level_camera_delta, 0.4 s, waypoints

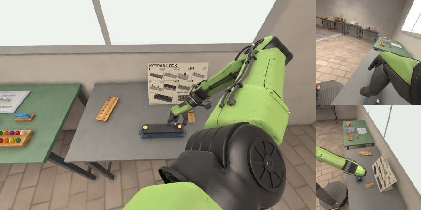R 95 616 349, -11 91 -40, -98 -16 -7, 39, tips 15 10 124, 15 84 126, 7 44 74, -10 40 66. Base. Head -46 52. Camera 799, 0 78 62, 100 0 0

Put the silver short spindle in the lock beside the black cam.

R504456453470486512501t500500500i500500500m499499500r500500500 B500500500
